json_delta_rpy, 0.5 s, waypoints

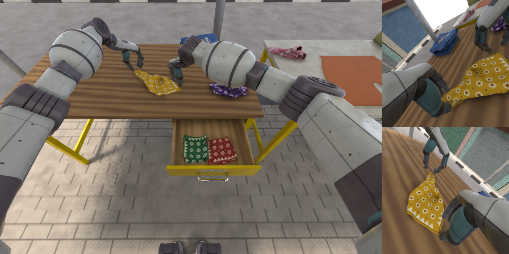R 880 74 858, -1 0 -100, 88 48 -1, 32, tips 21 32 153, 30 84 155, 6 84 155. L 982 323 881, 1 1 -100, -76 65 0, 28, tips 21 -34 153, 30 -82 155, 6 -82 154. Base. Head 0 56. Camera 197 0 1406, 56 0 -83, 0 -100 0

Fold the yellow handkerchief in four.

{"right": {"position": {"x": 2.9, "y": 14.7, "z": -16.4}, "rotation": {"roll": -0.5, "pitch": 0.0, "yaw": -3.0}, "thumb": {"thumb_x": 0.2, "thumb_y": 0.8, "thumb_z": 0.0}, "index": {"index_x": 0.0, "index_y": -0.1, "index_z": 0.0}, "middle": {"middle_x": 0.0, "middle_y": 0.1, "middle_z": 0.0}}, "left": {"position": {"x": -44.9, "y": 48.3, "z": 46.3}, "rotation": {"roll": -4.4, "pitch": 2.8, "yaw": 10.5}, "grip": 0.34, "thumb": {"thumb_x": 0.2, "thumb_y": 6.5, "thumb_z": 0.0}, "index": {"index_x": 0.0, "index_y": -6.0, "index_z": 0.0}, "middle": {"middle_x": 0.0, "middle_y": -5.5, "middle_z": 0.2}}, "base": {"forward": -0.1, "left": 0.0, "turn_left": 0.0}, "head": {"pan": 0.0, "tilt": -0.1}}
